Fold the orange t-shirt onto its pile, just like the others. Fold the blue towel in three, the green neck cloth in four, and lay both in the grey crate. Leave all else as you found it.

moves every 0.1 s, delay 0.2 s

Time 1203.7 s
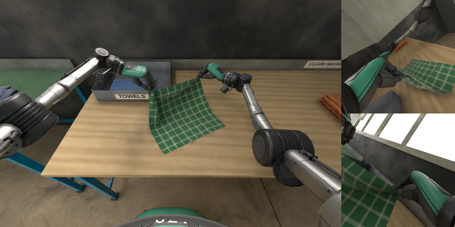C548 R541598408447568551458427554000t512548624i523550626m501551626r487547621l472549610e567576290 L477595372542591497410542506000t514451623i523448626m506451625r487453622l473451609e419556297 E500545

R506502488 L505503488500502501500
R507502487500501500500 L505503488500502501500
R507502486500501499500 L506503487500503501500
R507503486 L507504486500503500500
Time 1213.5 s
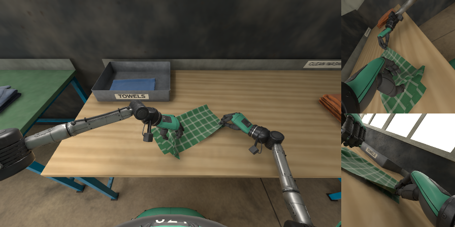C548 R568635357454574549456433560000t513548624i523551626m502549626r487547621l472549610e578602243 L502630331505600501402505480034t515478624i521429625m504429625r487429622l472426609e406569284 E500545

hold
L500499497500498500500
L501499494500496500500
L502499492500495500500
L503499491500494500500e497498499
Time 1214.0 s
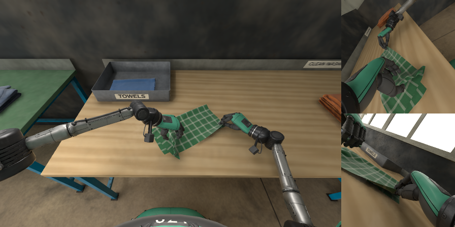C548 R568635357454574549456433560000t513548624i523551626m502549626r487547621l472549610e578602243 L502630330505600501402505479034t515478624i521429625m504429625r487429622l472426609e406569284 E500545

L503499490500494501500
L502499489500493501500
L503500488499493500500
L504500488499492500500
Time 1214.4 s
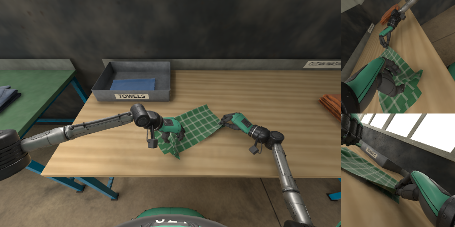C548 R568635357454574549456433560000t513548624i523551626m502549626r487547621l472549610e578602243 L503629327504600502404504471034t515478624i521429625m504429625r487429622l472426609e404569283 E500545

L504500487500492500500
L504499487500492500500
L504500486500492501500
L504500486499492501500
